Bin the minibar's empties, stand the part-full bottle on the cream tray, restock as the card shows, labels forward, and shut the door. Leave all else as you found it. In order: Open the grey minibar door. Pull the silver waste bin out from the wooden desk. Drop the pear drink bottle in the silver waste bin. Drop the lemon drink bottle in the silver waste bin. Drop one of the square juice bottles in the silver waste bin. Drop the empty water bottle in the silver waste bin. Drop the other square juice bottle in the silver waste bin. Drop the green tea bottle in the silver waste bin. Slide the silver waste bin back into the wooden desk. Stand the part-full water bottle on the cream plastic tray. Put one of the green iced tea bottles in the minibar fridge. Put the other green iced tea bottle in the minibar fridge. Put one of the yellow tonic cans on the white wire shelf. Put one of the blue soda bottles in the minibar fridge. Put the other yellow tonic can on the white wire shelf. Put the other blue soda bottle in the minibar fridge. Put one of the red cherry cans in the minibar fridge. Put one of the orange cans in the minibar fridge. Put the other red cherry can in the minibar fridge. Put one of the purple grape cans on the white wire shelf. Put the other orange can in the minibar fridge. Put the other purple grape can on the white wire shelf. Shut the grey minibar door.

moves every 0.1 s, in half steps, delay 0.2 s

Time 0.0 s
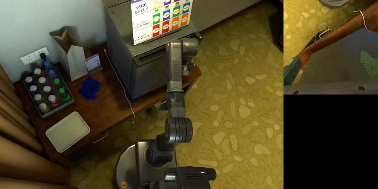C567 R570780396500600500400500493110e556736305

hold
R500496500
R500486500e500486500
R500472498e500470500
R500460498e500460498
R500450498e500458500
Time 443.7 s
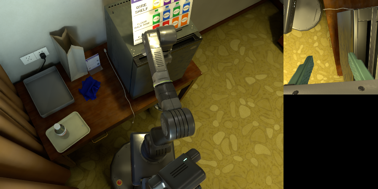C567 R543759391500600501455500589064e548701298

R501500498
hold
hold
R500500500
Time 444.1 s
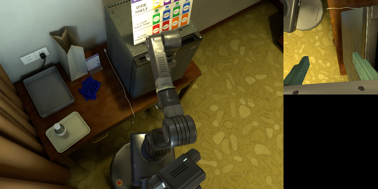C567 R545759389500600500455500589080e548701296

hold
hold
hold
hold
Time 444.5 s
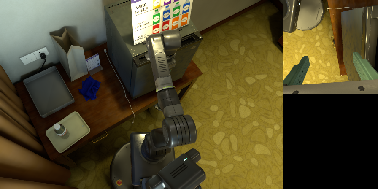C567 R545759389500600500455500589080e548701296

hold
hold
hold
hold
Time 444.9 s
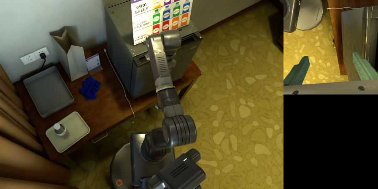C567 R545759389500600500455500589080e548701296

done
